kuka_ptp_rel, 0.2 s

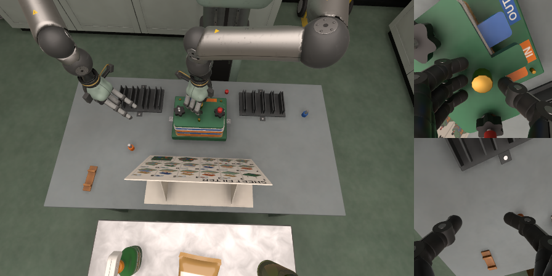R joints 102 85 -122 120 -72 -9 52, 358 -440 154, 1 0 -100, 33 95 0, 51, tips 0 -35 145, 23 102 129, 0 33 147, -23 102 130. L joints 90 -7 -107 103 -74 -4 165, 339 -99 153, 0 0 -100, -82 57 1, 36, tips 0 28 145, 23 -26 147, 0 -26 147, -23 -26 147. Torso joints 864. Base. Camera 777 -79 906, -37 1 -93, -3 100 3

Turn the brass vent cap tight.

R: GRIP(50.4)
L: GRIP(19.9)
L: SET_thumb({thumb_x 0.0, thumb_y -7.7, thumb_z 0.0})
L: SET_index({index_x 0.0, index_y 7.8, index_z 0.0})
L: SET_middle({middle_x 0.0, middle_y 7.7, middle_z 0.0})
L: SET_ring({ring_x 0.0, ring_y 6.9, ring_z 0.0})
